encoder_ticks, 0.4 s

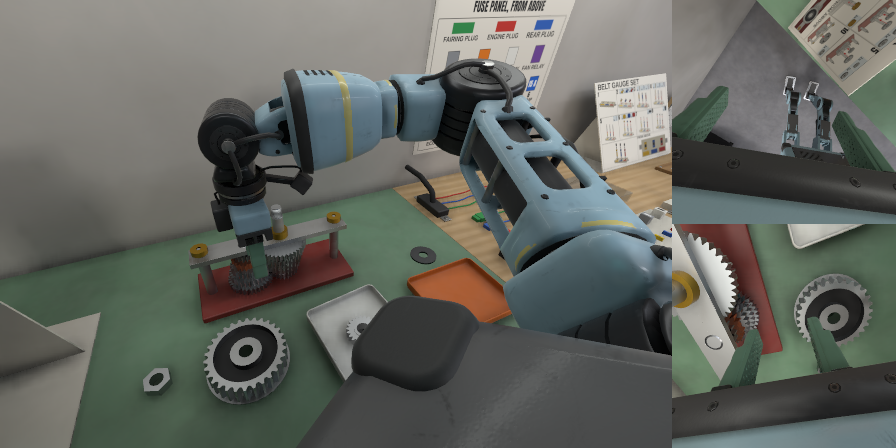R joints 138 55 -111 107 -78 85 -12, 484 -300 151, 1 -1 -100, -87 50 -1, 49. L joints 5 144 44 95 141 -94 37, 425 261 399, 0 0 -100, 0 -100 0, 110. Torso joints 428. Base. Head -54 36. Camera 154 -71 493, 48 -65 -58, -81 -59 0
3622,2674,782,3260,1162,3017,1917,49,2104,3688,2544,3126,3650,974,2473,110,428,0,0,2048,1437,2454

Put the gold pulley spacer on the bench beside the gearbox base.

3649,2690,812,3098,1180,3107,1751,49,2103,3688,2544,3126,3650,974,2473,110,428,0,0,2048,1438,2455
